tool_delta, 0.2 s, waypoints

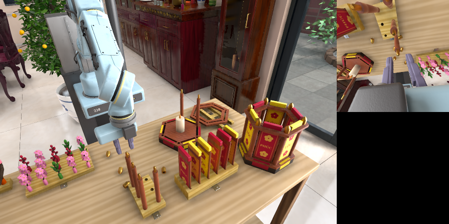R -131 411 433, 0 100 0, -87 0 -50, 26. Camera 615, -2 57 82, 100 4 0

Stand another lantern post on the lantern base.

R500500502
